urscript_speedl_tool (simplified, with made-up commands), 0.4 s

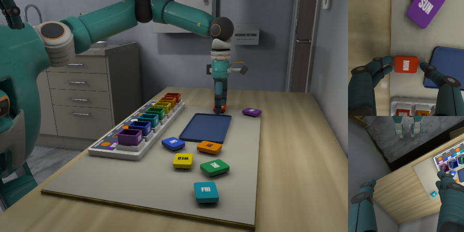R -320 3 467, 0 100 0, 68 0 73, 126, tips 0 -75 146, 12 74 147, -12 74 147. L 137 282 892, -1 100 -1, -22 -1 -98, 59, tips 0 39 146, 12 -37 147, -12 -37 147. Base. Camera 310, -1 33 94, 100 3 0

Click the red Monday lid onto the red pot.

right: speedl(in_tool([0.000, 0.000, 0.000, 0.00, 0.00, 0.00]), a=5)
right: rq_move(0)
right: set_thumb([0.000, 0.000, 0.000])
right: set_index([0.000, 0.000, 0.000])
right: set_middle([0.000, 0.000, 0.000])
left: speedl(in_tool([0.000, 0.000, 0.000, 0.00, 0.00, 0.00]), a=5)
left: rq_move(159)
left: set_thumb([0.000, -0.018, 0.000])
left: set_index([0.000, 0.017, 0.000])
left: set_middle([0.000, 0.018, 0.000])
set_base([0.000, 0.000, 0.000])
